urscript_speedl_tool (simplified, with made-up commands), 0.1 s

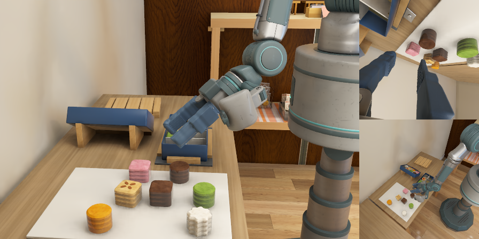R -2 316 724, -73 63 -26, 34 0 -94, 53. Base. Camera 416, 0 35 94, 100 0 0

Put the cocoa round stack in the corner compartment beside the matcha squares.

speedl(in_tool([0.017, 0.080, 0.051, -0.17, 0.03, -0.16]), a=5)
rq_move(105)
set_base([0.000, 0.000, 0.00])
